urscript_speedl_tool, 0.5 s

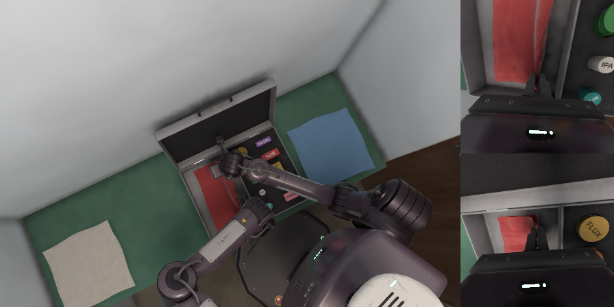R -31 1274 180, -19 98 10, 89 13 44, 2. L 51 1274 9, -19 98 10, 89 13 43, 8. Base. Camera 2110, 0 98 18, 100 0 0

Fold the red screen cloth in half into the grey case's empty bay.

speedl(in_tool([-0.002, 0.004, 0.011, 0.00, 0.00, 0.00]), a=5) # right
rq_move(255) # right
speedl(in_tool([-0.001, 0.004, 0.010, 0.01, 0.00, 0.00]), a=5) # left
rq_move(245) # left
set_base([0.000, 0.000, 0.000])
